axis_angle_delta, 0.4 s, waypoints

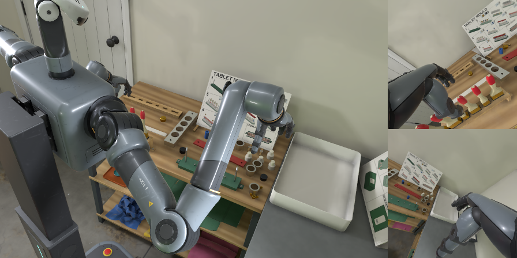R 355 -492 544, 0 0 -100, 100 0 0, 96, tips 17 -13 122, 29 106 123, 6 107 125, -18 107 121. L 430 257 258, 7 -3 -100, -97 -24 -6, 60, tips 17 -9 123, 27 -84 125, 6 -85 125, -13 -40 67. Base. Camera -326 -771 1161, 60 47 -65, 66 -75 7

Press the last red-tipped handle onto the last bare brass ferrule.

right position: 0.0 0.0 0.0
left position: -0.1 -0.5 1.5; rotation: -0.42 -0.23 -0.88 0.7; thumb: 0.0 0.0 0.0; index: 0.0 0.0 0.0; middle: 0.0 0.0 0.0; ring: 0.0 0.0 0.0
base: 0.0 0.0 0.0
